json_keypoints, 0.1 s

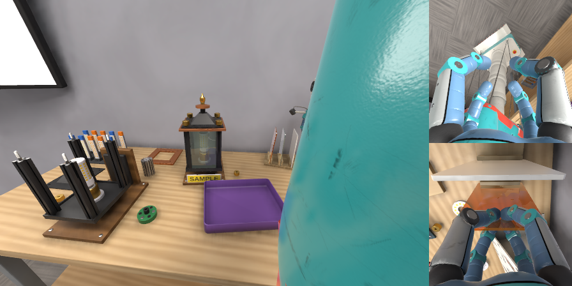R 96 -833 925, 0 0 -100, -53 -85 0, 3, tips 0 -9 122, 9 0 123, 0 8 123, -8 0 123. L 271 331 1183, -1 2 -100, 98 17 0, 35, tips 0 24 123, 24 0 123, 0 -25 123, -24 0 123. Base. Head -57 24. Camera 126 -78 1167, 49 -77 -41, -84 -54 0
{"right": {"points": [95.4, -833.2, 1045.2, 102.0, -823.0, 925.3, 89.7, -842.8, 925.2], "thumb": [0.0, -8.7, 122.4], "index": [8.8, 0.0, 122.5], "middle": [0.0, 8.1, 122.8], "ring": [-8.2, 0.0, 122.8]}, "left": {"points": [271.4, 328.2, 1302.7, 298.0, 335.4, 1182.7, 243.5, 325.8, 1182.8], "thumb": [0.0, 23.9, 123.0], "index": [24.4, 0.0, 122.7], "middle": [0.0, -24.8, 123.1], "ring": [-23.6, 0.0, 122.8]}, "base": [0.0, 0.0, 0.000], "head": [-0.998, 0.422]}

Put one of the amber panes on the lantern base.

{"right": {"points": [95.4, -833.2, 1046.1, 101.1, -824.5, 926.1, 90.6, -841.5, 926.1], "thumb": [0.0, 21.3, 96.4], "index": [-29.2, 0.0, 81.5], "middle": [0.0, -30.9, 79.8], "ring": [29.8, 0.0, 80.8]}, "left": {"points": [271.1, 328.5, 1302.8, 297.8, 335.7, 1182.8, 243.2, 326.0, 1182.9], "thumb": [0.0, 23.4, 122.6], "index": [24.5, 0.0, 122.7], "middle": [0.0, -25.5, 122.7], "ring": [-23.5, 0.0, 122.5]}}
